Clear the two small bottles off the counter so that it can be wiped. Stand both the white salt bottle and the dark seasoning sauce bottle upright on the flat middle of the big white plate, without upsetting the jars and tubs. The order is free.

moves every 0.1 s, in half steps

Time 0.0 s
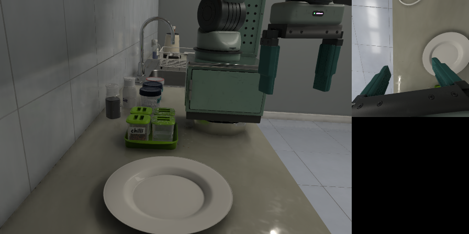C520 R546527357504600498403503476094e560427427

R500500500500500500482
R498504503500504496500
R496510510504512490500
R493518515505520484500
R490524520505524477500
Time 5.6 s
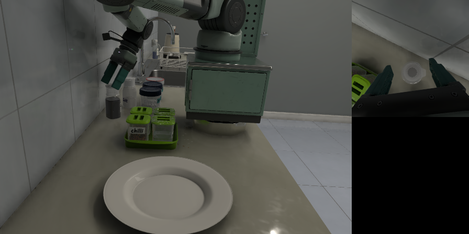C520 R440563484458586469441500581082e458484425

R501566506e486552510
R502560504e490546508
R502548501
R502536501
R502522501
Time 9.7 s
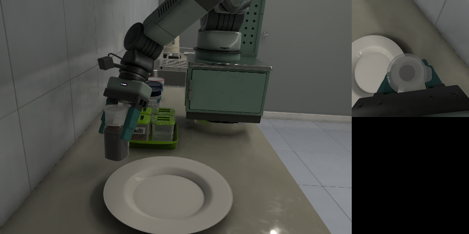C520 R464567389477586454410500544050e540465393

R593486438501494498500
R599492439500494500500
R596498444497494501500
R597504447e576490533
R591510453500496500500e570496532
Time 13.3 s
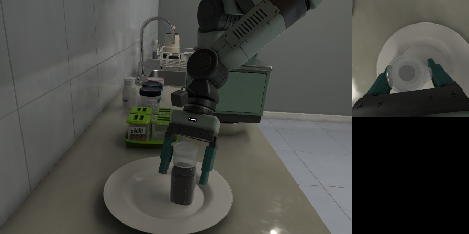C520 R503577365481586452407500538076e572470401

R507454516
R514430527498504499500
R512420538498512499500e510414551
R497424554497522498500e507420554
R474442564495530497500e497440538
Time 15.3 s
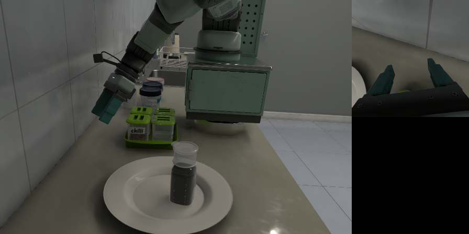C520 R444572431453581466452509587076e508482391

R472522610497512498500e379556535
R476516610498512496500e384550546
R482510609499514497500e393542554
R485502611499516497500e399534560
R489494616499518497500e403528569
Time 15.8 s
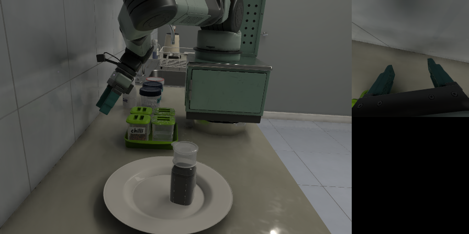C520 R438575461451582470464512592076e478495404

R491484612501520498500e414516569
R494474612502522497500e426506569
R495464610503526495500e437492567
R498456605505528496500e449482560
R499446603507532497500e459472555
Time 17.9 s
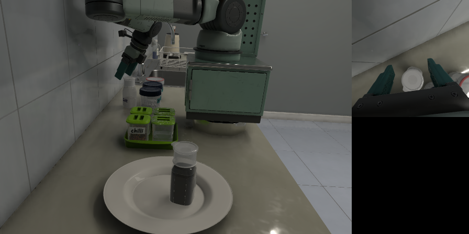C520 R445563522455588514529500596076e450494437

R518570494e498556503
R515562495e501548503
R512548496e502538501
R509536496e502528501
R506518499
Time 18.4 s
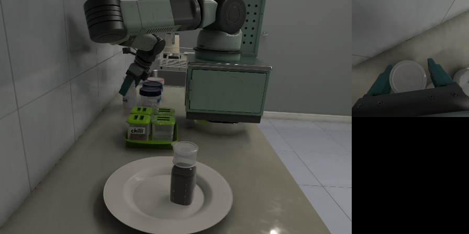C520 R448578521455588514530500596076e450506438

hold
hold
hold
R500500500500500500460
R500500500500500500460
R500500500500500500460
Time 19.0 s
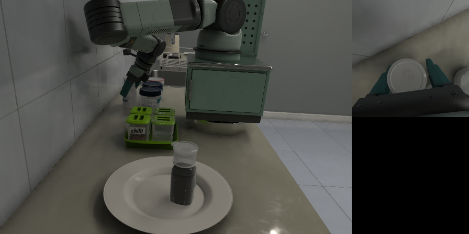C520 R449578521455588514530500596062e450507438

R500500500500500500460
R500500500500500500460
R500500500500500500490
R500500500500500500490
R500500500500500500490
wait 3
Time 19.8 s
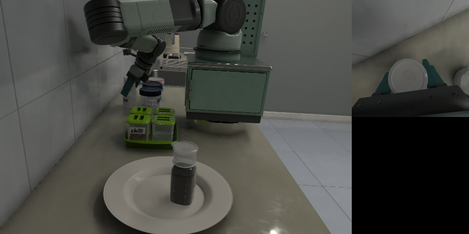C520 R449578521454588514530500596054e450507438

hold
R494482494500494500500
R490466486498488499500
R484464473499476497500e506482487
R479476461501468498500e511494479
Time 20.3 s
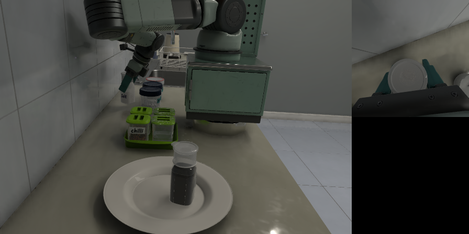C520 R446572517454589508517500599054e450503436

R477486450501462498500e515500472
R479494442499462497500e520500468
R483498433498462499500e525502459
R485500425500462500500e531502454
R490500414500460500500e542500444
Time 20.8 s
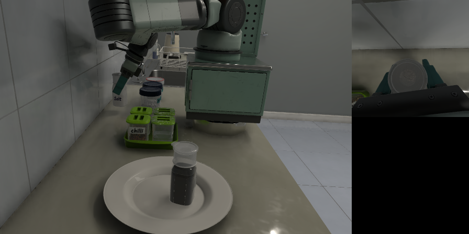C520 R441571499455589492482499598054e457504426

R493500406500460500500e551496437
R495500398499462502500e558492433
R498498393499462502500e568490432
R500498387499462502500e577488430
R503498382499462502500e583486434
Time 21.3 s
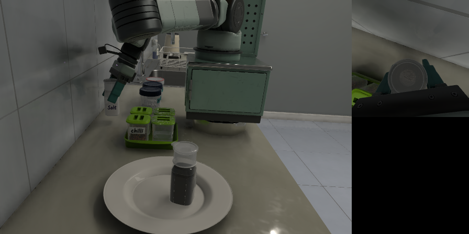C520 R441571471460589477448499586054e474502408

R503498382499462502500e585484440
R505498383497462501500e585484447
R506496384497462501500e584482456
R507496382497462501500e583482462
R508494385499462502500e578484469
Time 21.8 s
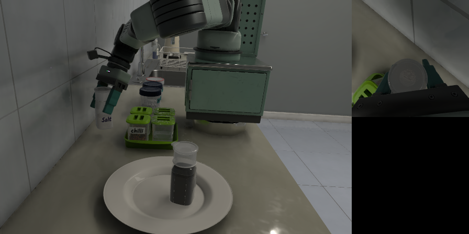C520 R442571440470588463422500563054e497497394

R507492387499462502500e570484475
R508492392498460499500e560486483
R510492400500460500500e551490487
R514490410500462500500e544492490
R520490411500460500500e543492491
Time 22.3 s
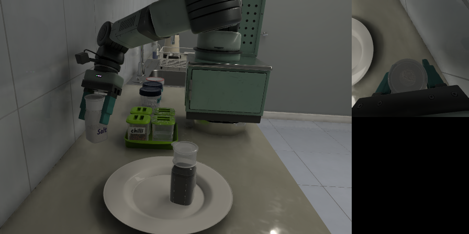C520 R445569412485588455405500531054e513494389

R527490418500460500500e539494494
R535490425500462500500e539494494
R544492429500462500500e545494495
R552492431500462500500e550496496
R566494435500460500500e559496497
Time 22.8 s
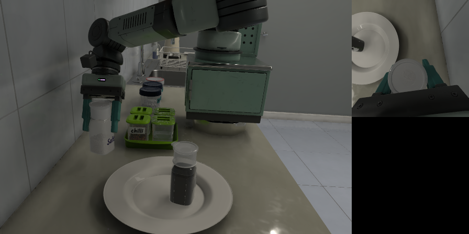C520 R456567393502588453400499495054e525493388

R577494437500460500500e565494498
R584496441501462498500e570494501
R590498443501462498500e572496505
R599502444498462499500e579498509
R598506448498464499500e577498513
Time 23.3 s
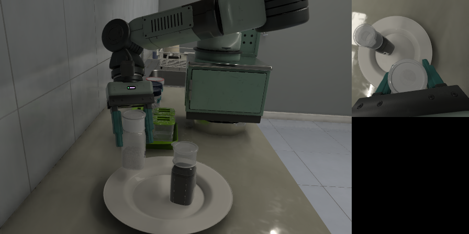C520 R480566377518588456408500461054e544492388

R580510463498472499500e559502511
R555514476500480500500e540506508
R526510488500490500500
hold
R500500500
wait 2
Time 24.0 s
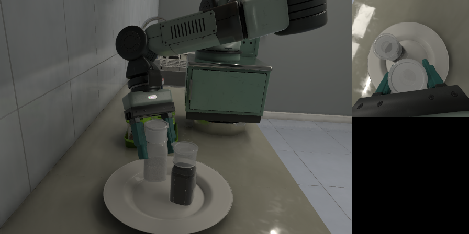C520 R490569373524588459414500450054e554493390

hold
R499516502
R500530500
R500534500
R500526500e497522498
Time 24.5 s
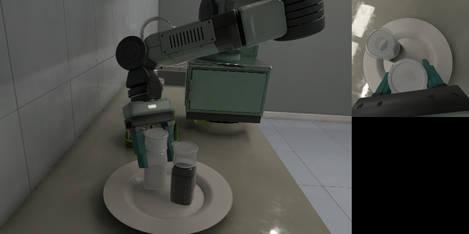C520 R490574373524588459414500450054e553495390

R499518502
R500514500
hold
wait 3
R500502500500500500522
hold
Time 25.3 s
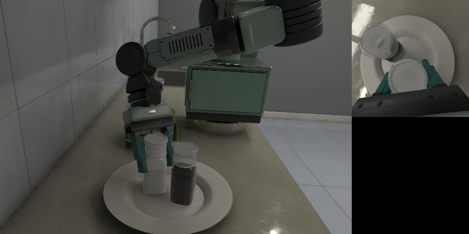C520 R490577373524588459414500450054e553498390

hold
hold
hold
hold
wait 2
R496482507
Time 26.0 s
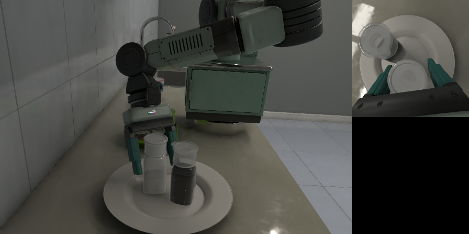C520 R490577373524588459414500450076e553498390

R492462514
R488442519e494470499
R487430525e493466500
R485418528
R482410529e480416506
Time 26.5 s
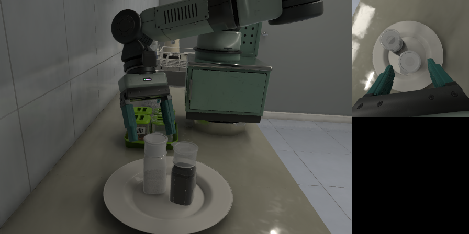C520 R487559379524588459413500450076e551488390

R482410529e479412511
R484414525e481414516
R489430521e484420518
R492452514e488442516
R496474507
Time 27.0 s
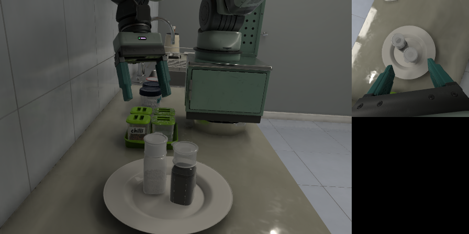C520 R483541385524588458413500450076e547467394

hold
R500500500
hold
hold
hold
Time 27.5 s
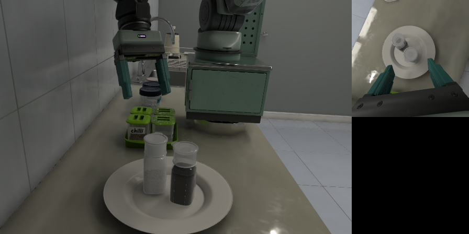C520 R483540385524588459414500450076e546466394

hold
hold
hold
hold
hold
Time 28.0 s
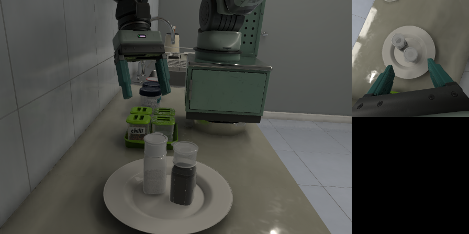C520 R483540385524588459414500450076e546466394

done
